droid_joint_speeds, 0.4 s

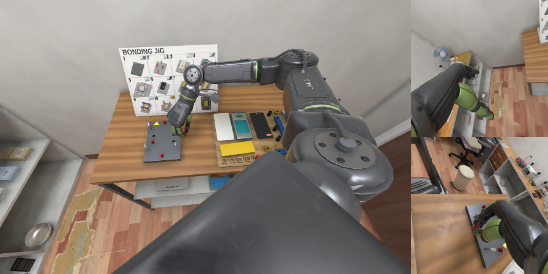R joints 78 55 -92 98 116 -64 -71, 415 -184 85, -1 -1 -100, -24 97 -1, 4, tips 16 37 124, 24 55 125, 6 56 126, -10 42 58, -21 41 52. L joints 126 70 -74 100 92 -105 31, 403 369 478, 0 0 -100, -100 0 0, 96, tips 15 12 123, 21 -106 124, 4 -106 125, -13 -107 122, -28 -104 102. Torso joints 424. Base. Head -37 56. Camera 79 -42 581, 45 -33 -83, -60 -80 0

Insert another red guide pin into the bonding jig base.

[-0.02, -0.37, -0.06, -0.32, 0.00, 0.11, 0.04, 1.00, 0.000, 0.000, 0.000, -0.001, -0.003, 0.000, 0.000, 0.000, 0.000, -0.001, 0.001, -0.002, -0.001, 0.003, -0.003, 0.00, 0.01, 0.00, 0.01, 0.00, 0.00, 0.00, 0.00, 0.000, 0.000, 0.000, 0.000, 0.000, 0.000, 0.000, 0.000, 0.000, 0.000, 0.000, 0.000, 0.000, 0.000, 0.000, 0.002, 0.000, 0.000, 0.000, 0.00, 0.00]
